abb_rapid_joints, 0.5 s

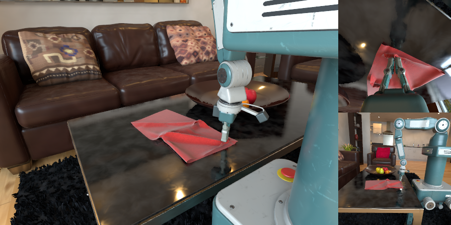R joints 13 82 114 -2 -22 140, 333 -70 475, 10 -1 -100, -47 88 -6, 2. Base. Camera -49 347 790, 80 -46 -38, -52 -85 -5
MoveAbsJ [13.0,82.5,113.9,-1.5,-22.1,139.9], vmax, fine, tool0;
g_MoveTo 1.5;
Set_base [0.0,0.0,0.0];

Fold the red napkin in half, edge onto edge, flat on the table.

MoveAbsJ [14.9,82.6,113.8,-1.5,-22.1,138.3], vmax, fine, tool0;
g_MoveTo 0.2;
Set_base [-0.1,0.0,0.0];
